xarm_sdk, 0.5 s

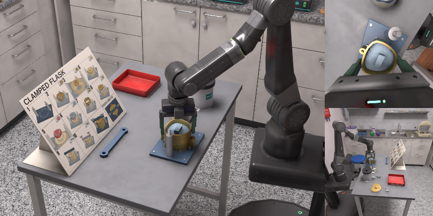R 432 188 72, 0 0 -100, -95 -31 0, 98. Camera 141 1516 1063, 21 -81 -55, -97 -25 -1
arm.set_servo_cartesian([431.9, 187.7, 72.4, 179.9, 0.0, -71.9])
arm.set_gripper_position(761)

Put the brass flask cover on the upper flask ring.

arm.set_servo_cartesian([431.6, 184.1, 98.2, 180.0, 0.0, -71.2])
arm.set_gripper_position(850)
